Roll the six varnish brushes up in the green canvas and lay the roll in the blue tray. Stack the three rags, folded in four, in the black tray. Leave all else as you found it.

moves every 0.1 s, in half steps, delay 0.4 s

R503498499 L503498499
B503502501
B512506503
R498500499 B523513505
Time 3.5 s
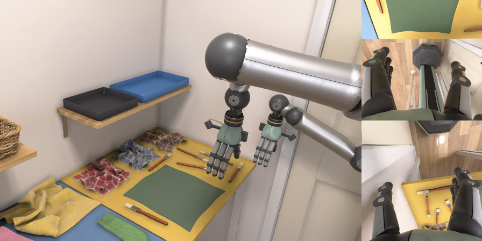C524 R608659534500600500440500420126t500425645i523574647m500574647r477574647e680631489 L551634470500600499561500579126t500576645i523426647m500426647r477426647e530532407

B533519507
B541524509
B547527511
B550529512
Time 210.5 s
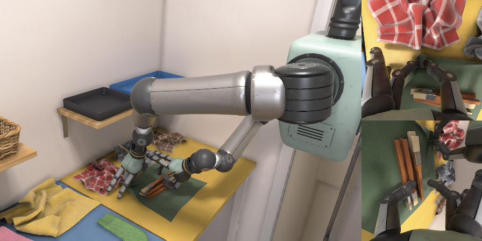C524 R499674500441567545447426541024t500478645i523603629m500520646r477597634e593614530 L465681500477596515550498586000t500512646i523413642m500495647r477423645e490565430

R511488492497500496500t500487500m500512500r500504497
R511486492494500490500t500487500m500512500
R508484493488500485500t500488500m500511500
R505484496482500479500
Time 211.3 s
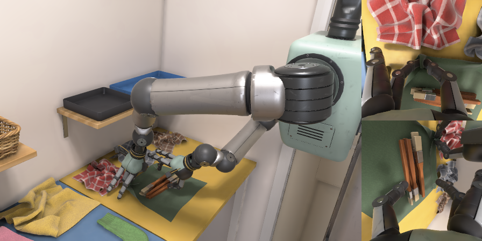C524 R502671498447575540440434546065t500458645i523603629m500541646r477602629e599618527 L465681500477596515550498586000t500512646i523413642m500495647r477423645e490565430

R493504510480500474500
R491506509480500474500
R491506509479500475500
R491506509481500476500
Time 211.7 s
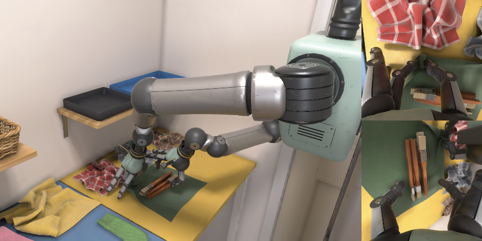C524 R501669499464589527429455554071t500455645i523603629m500543646r477603629e603624513 L465681500477596515550498586000t500512646i523413642m500495647r477423645e490565430

R492506507483500480500
R495502504489500487500
R499500502495502493500
R502498501497500496500
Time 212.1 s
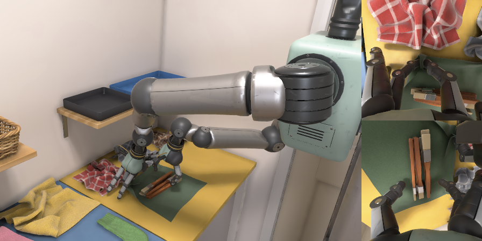C524 R499671501483598512422479559071t500455645i523603629m500543646r477603629e596624501 L465681500477596515550498586000t500512646i523413642m500495647r477423645e490565430

hold
hold
hold
hold
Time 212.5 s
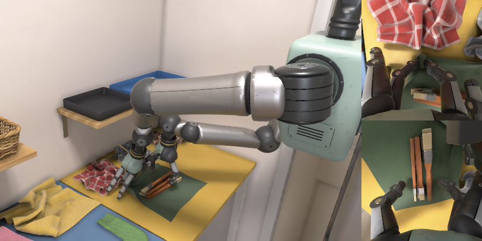C524 R498672501493600506421491560071t500455645i523603629m500543646r477603629e592622498 L465681500477596515550498586000t500512646i523413642m500495647r477423645e490565430

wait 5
R510500507503500504500
R521500516507498508500
R531500528507498508500
R533502540507496508500
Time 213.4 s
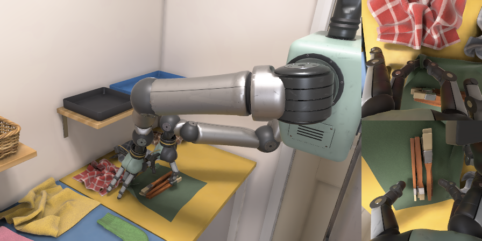C524 R498672502493600505421491560071t500455645i523603629m500543646r477603629e591622498 L465681500477596515550498586000t500512646i523413642m500495647r477423645e490565430

R528508542505496507500
R523512537504498505500
R513518523
R506522510
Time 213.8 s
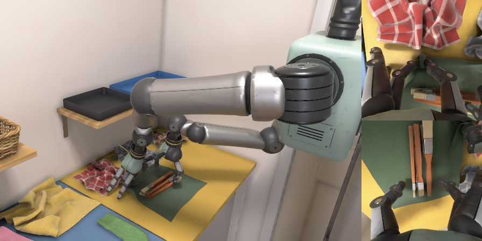C524 R503673507487599510420484558071t500455645i523603629m500543646r477603629e599625502 L465681500477596515550498586000t500512646i523413642m500495647r477423645e490565430

R502524501
R500520500
R499512502
R495504504
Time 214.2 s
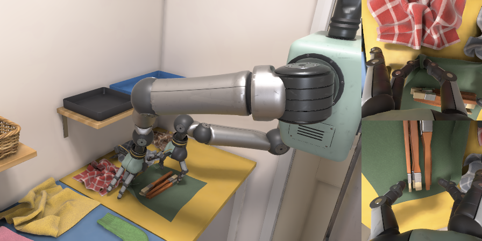C524 R506677513485598511420481557071t500455645i523603629m500543646r477603629e604626502 L465681500477596515550498586000t500512646i523413642m500495647r477423645e490565430

R493500505
R493498505
R493498505
R493498505
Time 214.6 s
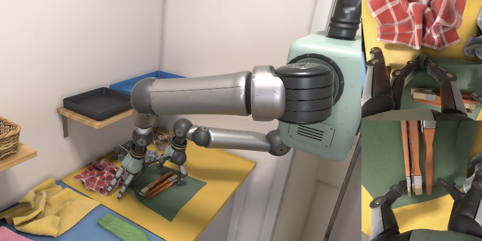C524 R505680514485598511420481557071t500455645i523603629m500543646r477603629e603626501 L465681500477596515550498586000t500512646i523413642m500495647r477423645e490565430

R493498505
R494498508
R494498508
R493498505499500502500
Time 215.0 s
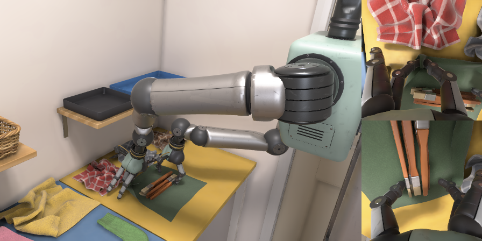C524 R503680515485598511420481557071t500455645i523603629m500543646r477603629e601626501 L465681500477596515550498586000t500512646i523413642m500495647r477423645e490565430

R494498503
hold
R500498500
R502498501
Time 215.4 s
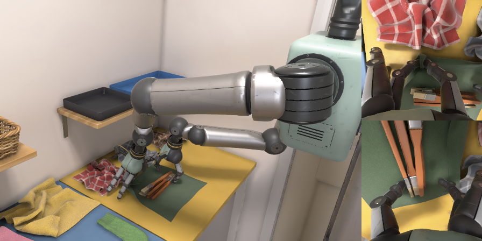C524 R501680516485598511420481557071t500455645i523603629m500543646r477603629e599625501 L465681500477596515550498586000t500512646i523413642m500495647r477423645e490565430

hold
hold
hold
hold
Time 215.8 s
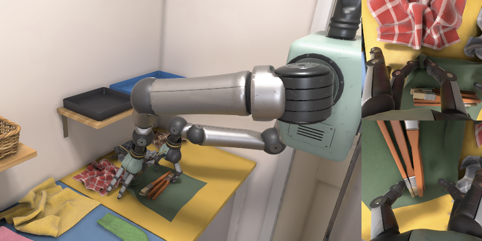C524 R500680517484598511420481557071t500455645i523603629m500543646r477603629e599625501 L465681500477596515550498586000t500512646i523413642m500495647r477423645e490565430

hold
hold
hold
hold
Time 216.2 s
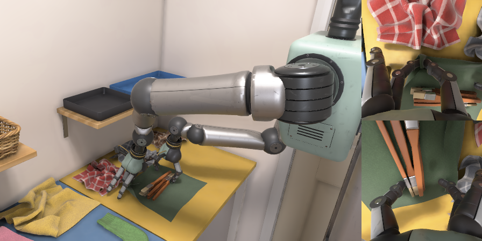C524 R501680517484598511420481557071t500455645i523603629m500543646r477603629e599625501 L465681500477596515550498586000t500512646i523413642m500495647r477423645e490565430

hold
hold
hold
hold
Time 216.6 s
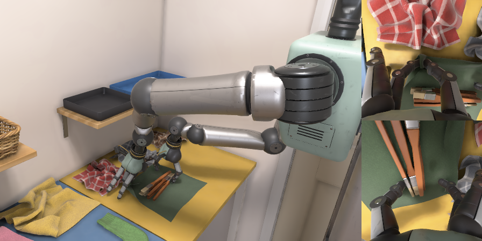C524 R501680517484598511420481557071t500455645i523603629m500543646r477603629e599625501 L465681500477596515550498586000t500512646i523413642m500495647r477423645e490565430

hold
hold
hold
R503498499 Lt500488494i500496497m500514492r500497499
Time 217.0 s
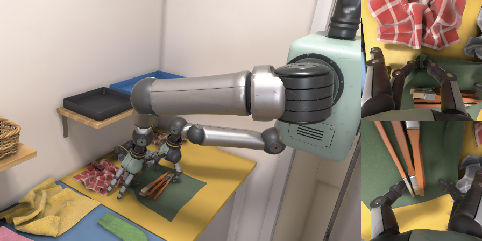C524 R501680517484598511420481557071t500455645i523603629m500543646r477603629e599625501 L465681500477596515550498586000t500512646i523413642m500495647r477423645e490565430

R504496497 Lt500509500m500491500r500488493
R507490495 Lt500532500i500489492m500464501r500482489
R509482496 Lt500535500m500456500r500484490
R509472496 L503500499t500535498m500462499r500487491
R509464496 Lt500522498i500496497r500491493
R511462497500504500500 L503496499i500496496r500493494
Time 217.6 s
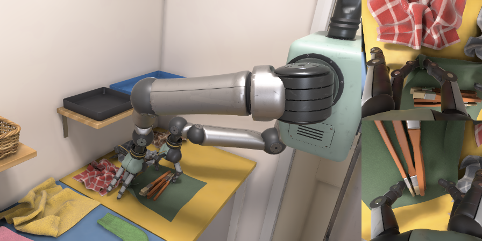C524 R501679516484598511420481557071t500455645i523603629m500543646r477603629e599625501 L465681500477596515550498586013t500518646i523412641m500487647r477413640e490565430

R514464499499508502500 L503488499i500496496
R520472497498516504500 L503478495t500502500
R524480497496522503500 L504468493500498500500i500493493
R525486495496524503500 L507466490499492497500i500492493
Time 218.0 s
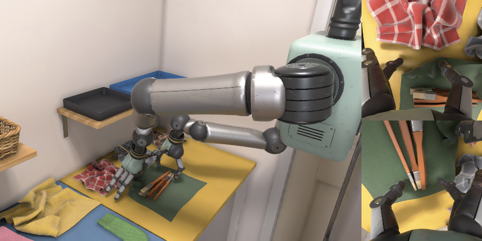C524 R503672516484598511421481558071t500455645i523603629m500543646r477603629e601625503 L465681500477596515550498586082t500550645i523403634m500450647r477400631e490565430

R527490496495528504500 L512466486499486493500
R529492497495530504500 L513470480500478491500i500496496
R530490495495530504500 L517476477499472488500
R529490497495528504500 L518480475500470487500
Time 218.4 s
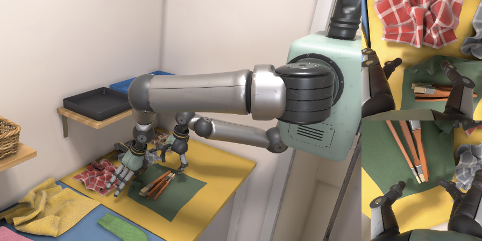C524 R507668515483598511431480569071t500455645i523603629m500543646r477603629e604626506 L466675499477596515548498588085t500552645i523401633m500449646r477398629e488562428

R527492496495528504500 L517484477499468488500i500497497
R527494496495528504500 L517490477498468490500i500496496
R525496495495526504500 L517496482500468491500i500496496
R524498497495528504500 L516498483501466494500i500496496
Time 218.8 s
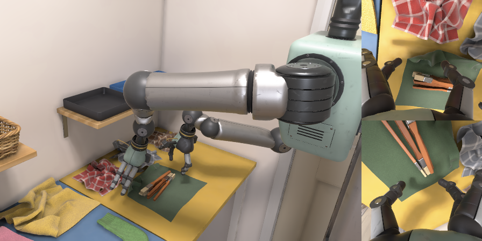C524 R513666514482598511449481584071t500455645i523603629m500543646r477603629e610627509 L469670494483598511530495595085t500552645i523401632m500449646r477397629e485559423

R522500496495528504500 L514500482501466494500
R522502496495526504500 L514500482501468494500i500496496
R521502495495526504500 L514502482500468496500
R521502495495526504500 L514502482500466496500
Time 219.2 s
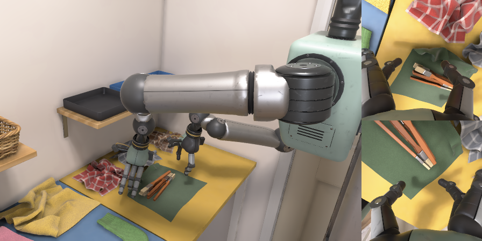C524 R519665514482598511468483593071t500455645i523603629m500543646r477603629e614627511 L473669490487599507505493600085t500552645i523401632m500449646r477397629e485561420

R522502496495526504500 L514502482500466496500
R522502496495526504500 L514500482501468494500
R521502495495526504500 L514500482501468494500
R521502495495528504500 L514502482500466496500i500496496
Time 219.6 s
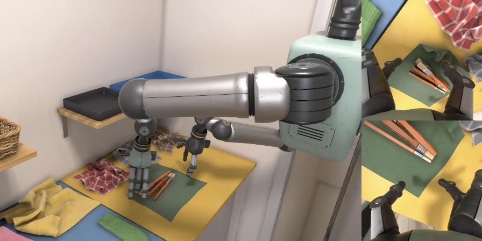C524 R523666513481597512489486598071t500455645i523603629m500543646r477603629e618628514 L475669486489599505479493597085t500552645i523401632m500449646r477397629e484563418

R521502495495528504500 L512502481500466496500
R522502496495526504500 L514502482501468494500
R521502495495526504500 L514500482501468494500
R522502496495526504500 L515502481500468496500i500496496
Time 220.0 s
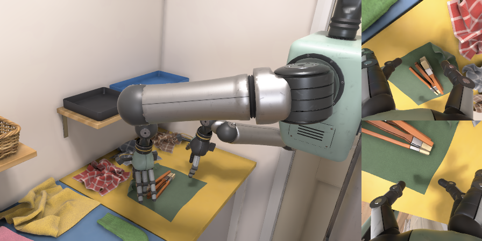C524 R528667512480597512509490599071t500455645i523603629m500543646r477603629e622627516 L478670482492600503455494589085t500552645i523401632m500449646r477397629e484566414

R521502495495526504500 L514504482500468496500
R521504495495526504500 L515510485500470496500
R521502495495526504500 L514514487500474496500
R521502495495524504500 L514520487498480495500i500496496
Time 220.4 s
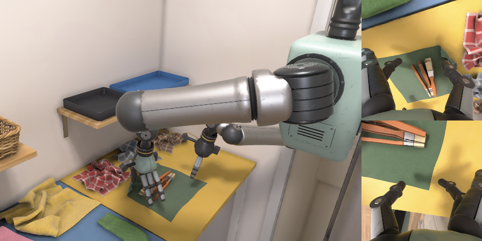C524 R532668511479597513530494595071t500455645i523603629m500543646r477603629e625627519 L481671479495600502434495575085t500552645i523401633m500449646r477397629e484568411

R517502498498522504500 L513522489497482496500
R514500496499514502500 L511516492499488497500
R508498498499508502500 L509510496501492498500
R504498497497504501500 L504504497500496500500i500496496
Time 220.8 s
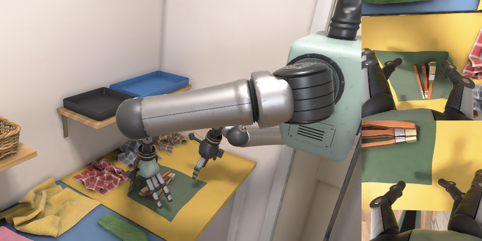C524 R536669511478597514548499588071t500455645i523603629m500543646r477603629e628626521 L484674475499600501420499560085t500552645i523402633m500449646r477397629e485571409

R503500499
hold
hold
Rt500502500m500498500 L504502497i500496496
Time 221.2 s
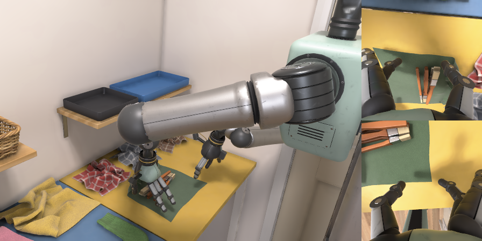C524 R538669510478597514555500584071t500455645i523603629m500543646r477603629e629626523 L485677475500600500416500554085t500552645i523402633m500449646r477397629e485574408

Rt500506500m500494500 L505506498
R501502498t500509500m500491500 L508514498i500494494
Rt500511500m500489500 L511518497
R504504497t500512500m500488500 L512516499
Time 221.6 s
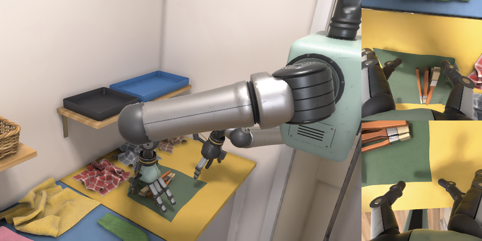C524 R538669510478597514555501584071t500455645i523603629m500543646r477603629e629626523 L485677474500600500416500554085t500552645i523402633m500449646r477397629e485574408

R504506497t500512500m500488500 L511510506i500496496
R504508497t500505500m500497500 L512504511
R501508498t500504499i500498502m500494499r500498502 L514500512e503498520
R501510498t500501500i500500501m500499500r500499500 L511498513
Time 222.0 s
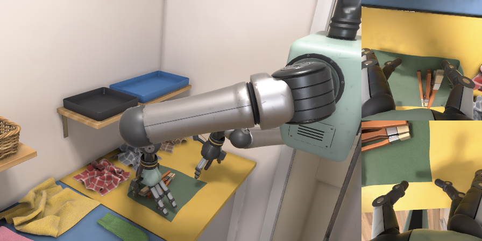C524 R538670510478597514555500584050t500465645i523603629m500533646r477603629e629626522 L487681474500600500416500555085t500552645i523401632m500449646r477397629e486576409

R504510497t500504500m500496500r500499500 L510498512
R505510496t500503500m500497500 L510500510i500496496
R502510496t500508498i500497502m500489497r500498502 L510498507
R502512496t500501500i500501499m500499500r500502499 L502498505
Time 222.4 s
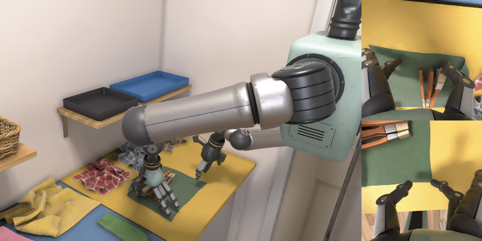C524 R538672510478597514555501584037t500471644i523602630m500526646r477602630e630627519 L489682477500600500416500554085t500552645i523402633m500449646r477397629e487576412

R504512497t500502500m500498500r500501500 L494498503
R504510497t500499501i500503498m500504502 L487498507i500496496
R501508498i500504496 L485498510
R501508498i500502498 L488498514
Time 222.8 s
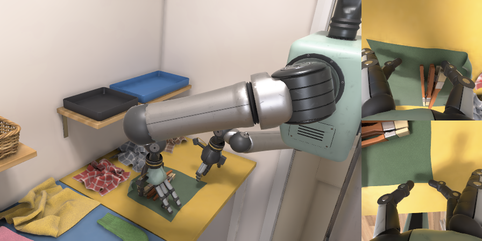C524 R538675509478597514555501584025t500476644i523599633m500519645r477601630e631628515 L490682479500600500416500555085t500552645i523402633m500449646r477397629e487576414

R502506496 L493498517
R504504497 L503498520i500494494
R503504499 L513498523
L513498518i500496496
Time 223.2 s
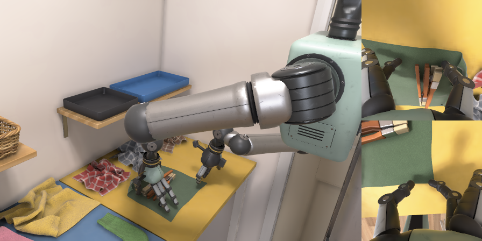C524 R538677509478597514555501584030t500475645i523602630m500522647r477602629e632629511 L487682481500600500416500555085t500552645i523402633m500449646r477397629e488576416

L510498510i500496496
L507498504
Li500496496
hold
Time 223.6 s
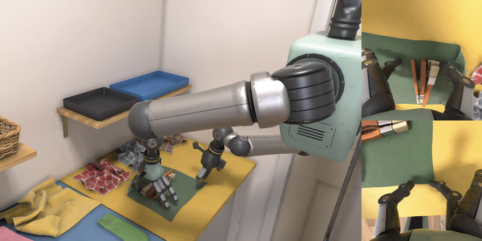C524 R538678509478597514555501584030t500475645i523603629m500522647r477602630e633629510 L488682486500600500416500555085t500552645i523401632m500449646r477397629e489576420

hold
Lt500497499m500504500
L500500500t500493499m500508500
Lt500490500m500511501
Lt500490500m500512500
Lm500512500
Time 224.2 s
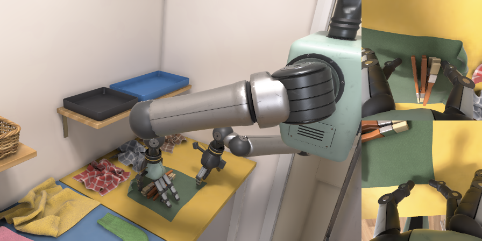C524 R538678509478597514555501584030t500475645i523603629m500522647r477602630e633629510 L489682486500600500416500555085t500552645i523402633m500449646r477397629e490576421

Lt500494500m500512500
Lt500494500m500505500
Lt500492500m500505500
Lt500495500
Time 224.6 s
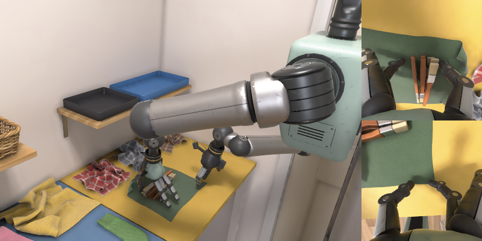C524 R538678509478597514555501584030t500475645i523603629m500522647r477602630e633629510 L489682486500600500416500555065t500543645i523402633m500461647r477397629e490576421

Lt500495500m500502500
Lt500499500m500502500
Lt500496499i500497498m500507498r500502502
L500498500t500499500i500495496m500501500r500500501
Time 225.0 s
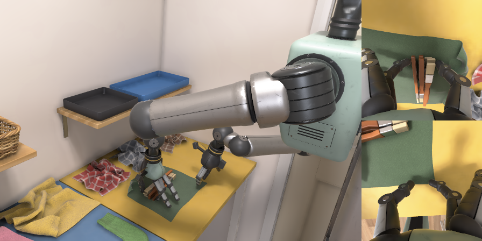C524 R538678509478597514555501584030t500475645i523603629m500522647r477602630e633629510 L489682486500600500416500555050t500536645i523402633m500469647r477397629e490576421

Lt500499500i500496496m500501500
L499498502t500498500m500497501
L499498502i500498498
L499498502i500498498
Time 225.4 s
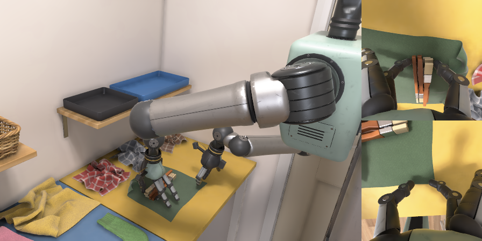C524 R538678509478597514555501584030t500475645i523603629m500522647r477602630e633629510 L489682486500600500416500555042t500533645i523401632m500473646r477398629e490576421

L499498502
L499498502i500496496
L499498502i500496496
L499498502
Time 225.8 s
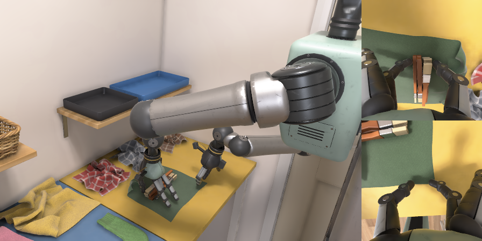C524 R538678509478597514555501584030t500475645i523603629m500522647r477602630e633629510 L488682487500600500416500554043t500532645i523401632m500472647r477398629e490576422

L497498501
hold
L500498500
hold
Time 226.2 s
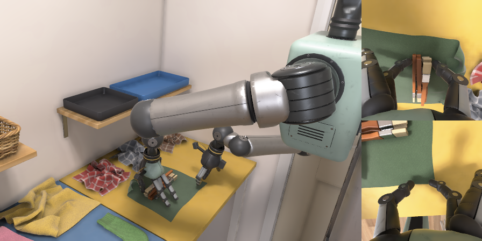C524 R538678509478597514555501584030t500475645i523603629m500522647r477602630e633629510 L487682488500600500416500555043t500531645i523401632m500471647r477398629e490576422

hold
hold
L501494498
L501488498
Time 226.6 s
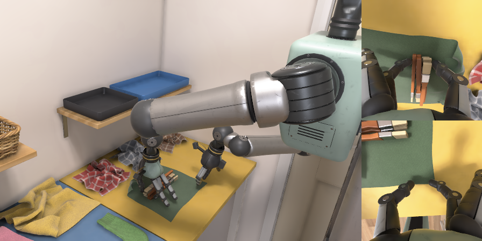C524 R538678509478597514555501584030t500475645i523603629m500522647r477602630e633629510 L487682488500600500416500555043t500531645i523401632m500471647r477398629e490576423

L503478499
L503472499
L504470497500506500500
L506472492501510503500
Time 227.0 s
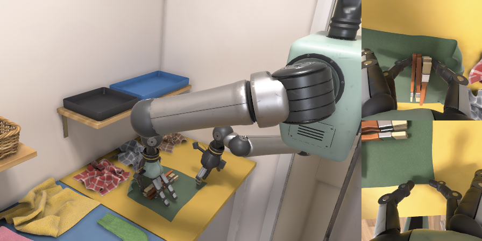C524 R538678509478597514555501584030t500475645i523603629m500522647r477602630e633629510 L487681488500600500416500555043t500531645i523401632m500471647r477398629e490576422

L511478488501518503500
L516482483501526503500
L517484480502530505500
L517486480502532505500
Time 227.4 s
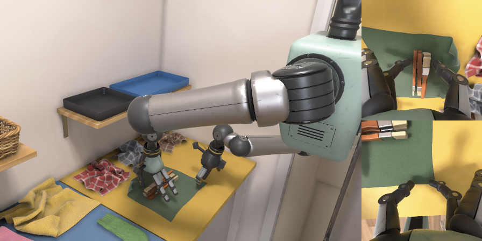C524 R538678509478597514555501584030t500475645i523603629m500522647r477602630e633629510 L487675487499600500418499558043t500531645i523401632m500471647r477398629e488573420

L519488481502532505500
L519490481502532505500
L519492481500532504500
L519496481499532506500
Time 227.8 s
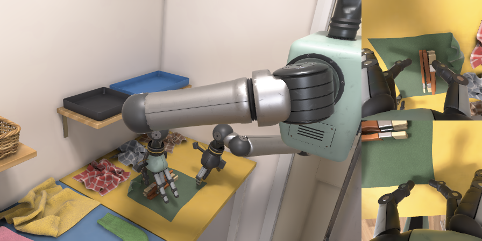C524 R538678509478597514555501584030t500475645i523603629m500522647r477602630e633629510 L491672484496600502433496574043t500531645i523401632m500471647r477398629e486570416

L519500481498532508500
L519502481499532506500
L518502483499532506500
L521504482498532508500
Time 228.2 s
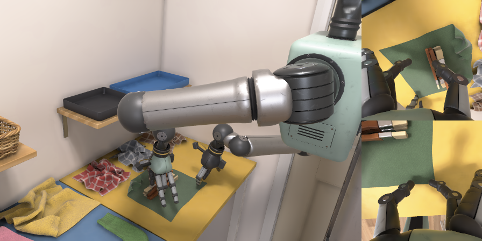C524 R538678509478597514555501584030t500475645i523603629m500522647r477602630e633629510 L494670480492600504454493588043t500531645i523401632m500471647r477398629e484568412

L521502482498532508500
L518502483498532508500e497494496
L518502483501532507500e497490496
L519504481501532507500e498494495
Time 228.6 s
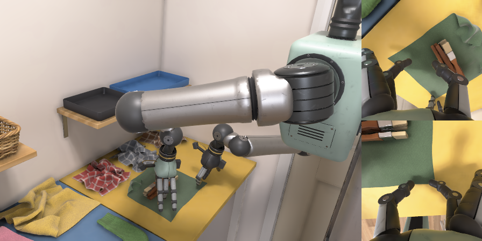C524 R538678509478597514555501584030t500475645i523603629m500522647r477602630e633629510 L498671476488599505477492597043t500531645i523401632m500471647r477398629e484567410

L519504481498532508500
L519502481498532508500
L519502481498532508500
L519504481499532506500
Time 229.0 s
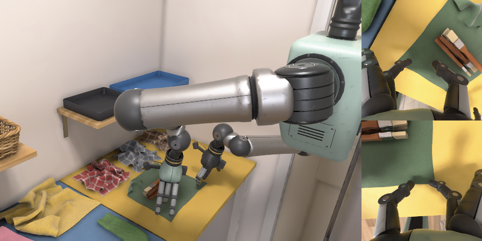C524 R538678509478597514555501584030t500475645i523603629m500522647r477602630e633629510 L502672472484598508502492600043t500531645i523401632m500471647r477398629e483566409

L520506483499530506500
L517508484498528508500
L516512486499524506500
R503500499 L515518488499520506500
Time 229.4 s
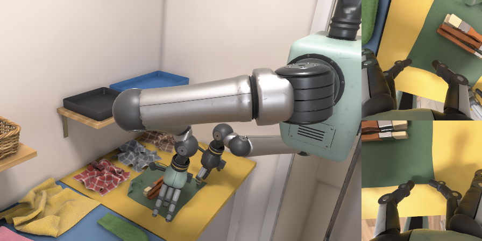C524 R538678509478597514555501584030t500475645i523603629m500522647r477602630e632629510 L506673468481598511527494596043t500531645i523401632m500471647r477398629e483566407

L511514492498512504500
L507510495499508502500
hold
hold
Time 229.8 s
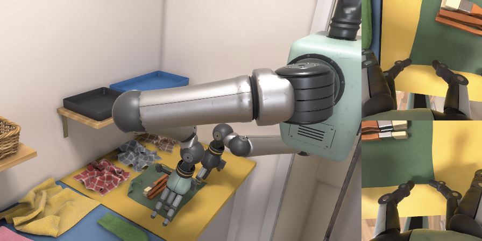C524 R538678509478597514555501584030t500475645i523603629m500522647r477602630e633629510 L509676465478597514544497590043t500531645i523401632m500471647r477398629e483567407

L503498499
hold
Lt500499500i500496497m500502500
R501500498501500498500 L502502501498500499500t500495500m500505500
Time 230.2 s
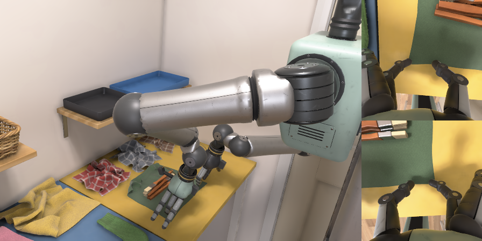C524 R539678509478597514555501584030t500475645i523603629m500522647r477602630e633629510 L510677465478597514547498588043t500531645i523401632m500471647r477398629e483568407

R500504500502500496500 L502506501m500505500
R501508503500502496500 L502510501496500500500m500505500
R502510501501500494500 L503512499494500499500t500499500m500502500
R502510501501500494500 L503514499492500498500t500494499i500502501m500510498r500502502
R502510501501500494500 L502514501494500499500t500499500i500500499m500501500r500500499
R501508498 L504510502t500498500i500499500m500504499
